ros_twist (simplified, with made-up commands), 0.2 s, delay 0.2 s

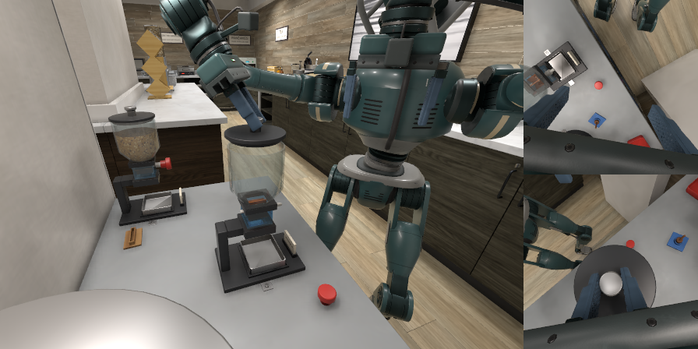R 478 -246 358, -15 55 -82, 96 28 1, 28. L 395 -37 376, 0 0 -100, 0 100 0, 110. Base. Camera 864 -44 461, -80 -40 -44, -44 90 1

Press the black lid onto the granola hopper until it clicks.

right_twist: {linear: {x: 0.001, y: 0.000, z: -0.039}, angular: {x: 0.00, y: 0.00, z: 0.00}}
right_gripper: {position: 0.000}
left_twist: {linear: {x: 0.000, y: 0.000, z: 0.000}, angular: {x: 0.00, y: 0.00, z: 0.00}}
left_gripper: {position: 0.110}
cmd_vel: {linear: {x: 0.000, y: 0.000}, angular: {z: 0.00}}
